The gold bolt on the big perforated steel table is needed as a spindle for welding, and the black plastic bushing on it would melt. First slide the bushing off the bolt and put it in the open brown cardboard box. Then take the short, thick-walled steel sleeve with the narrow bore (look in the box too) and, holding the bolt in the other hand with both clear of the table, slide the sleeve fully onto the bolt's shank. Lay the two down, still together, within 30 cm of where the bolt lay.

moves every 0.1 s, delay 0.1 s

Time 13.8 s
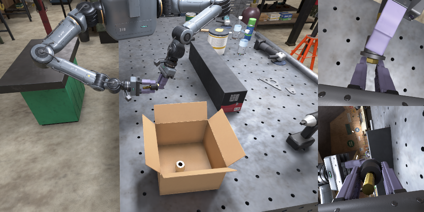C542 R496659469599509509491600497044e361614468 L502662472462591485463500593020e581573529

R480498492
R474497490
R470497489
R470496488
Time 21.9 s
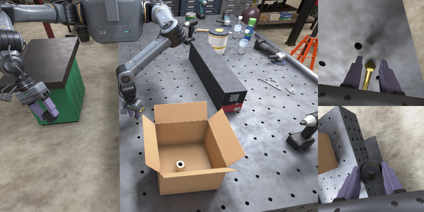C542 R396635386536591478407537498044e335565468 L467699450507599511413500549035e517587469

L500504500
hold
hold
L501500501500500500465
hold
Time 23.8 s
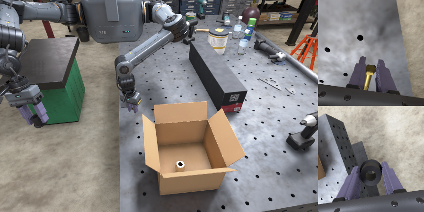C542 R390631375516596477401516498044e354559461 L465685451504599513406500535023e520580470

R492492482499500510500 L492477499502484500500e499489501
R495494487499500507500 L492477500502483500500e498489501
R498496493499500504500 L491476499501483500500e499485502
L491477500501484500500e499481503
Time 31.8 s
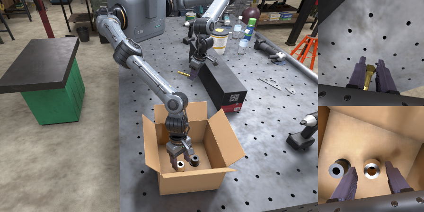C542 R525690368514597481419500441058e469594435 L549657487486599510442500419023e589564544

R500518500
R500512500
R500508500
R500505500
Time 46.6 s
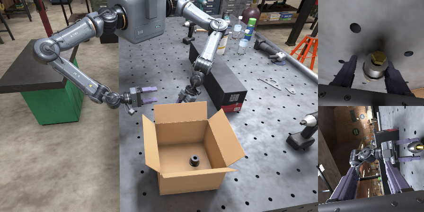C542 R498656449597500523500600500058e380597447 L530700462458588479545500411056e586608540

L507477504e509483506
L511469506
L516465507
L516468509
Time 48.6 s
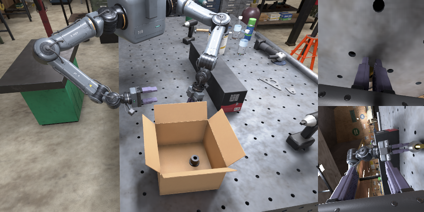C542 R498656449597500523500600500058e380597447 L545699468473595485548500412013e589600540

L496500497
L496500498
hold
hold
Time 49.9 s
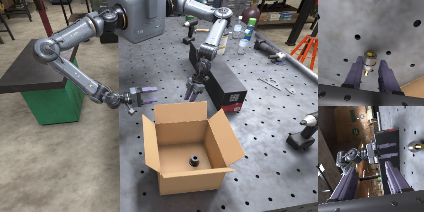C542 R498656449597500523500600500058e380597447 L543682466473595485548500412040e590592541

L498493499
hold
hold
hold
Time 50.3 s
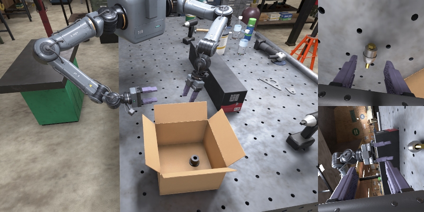C542 R498656449597500523500600500058e380597447 L542678466473595485548500412056e590590540

hold
hold
hold
hold
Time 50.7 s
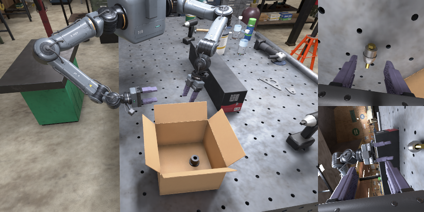C542 R498656449597500523500600500058e380597447 L542678466473595485548500412056e590590540

hold
hold
hold
hold
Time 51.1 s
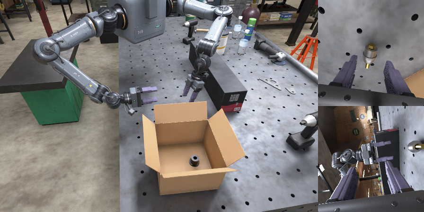C542 R498656449597500523500600500058e380597447 L542678466473595485548500412056e590590540

done
